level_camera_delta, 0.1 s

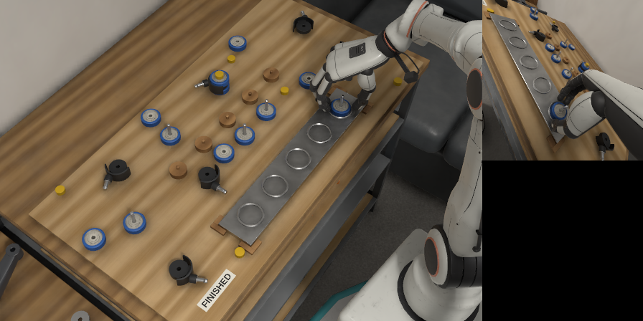R 242 1138 979, 0 100 0, -100 0 9, 52, tips 21 29 177, 34 103 178, 9 102 178, -14 60 81, -31 58 73. Base. Camera 1190, 0 82 58, 100 1 0

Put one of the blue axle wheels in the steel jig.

R500500500500500500508t500496500i500504500m500507501r500496506l501497505
